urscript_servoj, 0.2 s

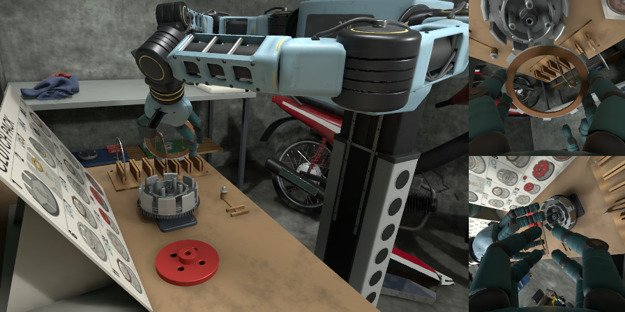R joints 82 74 -78 125 -81 57 -7, 454 -159 229, 29 55 -78, -47 -63 -62, 12, tips 19 -14 131, 19 14 131, -19 14 131, -19 -14 131. L joints 83 17 -88 77 -65 68 7, 468 -77 164, -24 -55 -80, 73 -65 22, 99, tips 20 58 132, 19 -57 132, -19 -57 132, -19 58 132. Torso joints 703. Base. Camera 689 562 391, -47 -80 -37, -87 49 6
servoj([1.4279, 1.2966, -1.3571, 2.1747, -1.4130, 1.0017, -0.1305]) # right
rq_move(229) # right
set_thumb([0.019, -0.014, 0.131]) # right
set_index([0.019, 0.014, 0.131]) # right
set_middle([-0.019, 0.014, 0.131]) # right
set_ring([-0.019, -0.014, 0.131]) # right
servoj([1.4450, 0.3046, -1.5283, 1.3367, -1.1431, 1.1945, 0.1234]) # left
rq_move(30) # left
set_thumb([0.020, 0.058, 0.132]) # left
set_index([0.019, -0.057, 0.132]) # left
set_middle([-0.019, -0.057, 0.132]) # left
set_ring([-0.019, 0.058, 0.132]) # left
set_torso([0.703])
set_base([0.000, 0.000, 0.0000])

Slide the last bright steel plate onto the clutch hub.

servoj([1.4765, 1.1873, -1.3899, 2.0772, -1.5331, 1.1856, 0.2021]) # right
rq_move(228) # right
set_index([0.019, 0.015, 0.131]) # right
set_ring([-0.019, -0.015, 0.131]) # right
servoj([1.5345, 0.2223, -1.6409, 1.3218, -1.2728, 1.2384, 0.2495]) # left
rq_move(64) # left
set_thumb([0.018, 0.046, 0.135]) # left
set_index([0.020, -0.037, 0.135]) # left
set_middle([-0.018, -0.039, 0.135]) # left
set_ring([-0.018, 0.039, 0.135]) # left
